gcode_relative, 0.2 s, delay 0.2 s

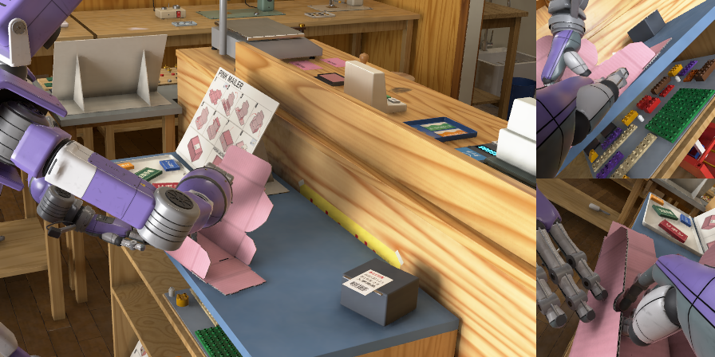R 448 -5 817, -11 1 -99, 5 100 1, 0, tips 17 46 122, 21 72 125, 4 46 123, -13 57 121. L 319 7 781, 35 -17 -92, -82 42 -39, 28, tips 55 -104 74, 26 -141 100, 4 -152 104, -19 -145 98. Base. Camera -124 -1613 1670, 41 83 -37, 90 -43 3

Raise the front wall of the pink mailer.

T1 M100 (thumb) 1.0 10.7 -4.9
T1 M100 (index) -0.1 -5.6 -1.5
T1 M100 (middle) 0.3 -2.7 -2.0
T2 G91 G1 X17.7 Y-2.0 Z0.5 A-1.5 B-3.7 C0.4 S27.7
T2 M100 (ring) 1.3 -2.2 -2.7
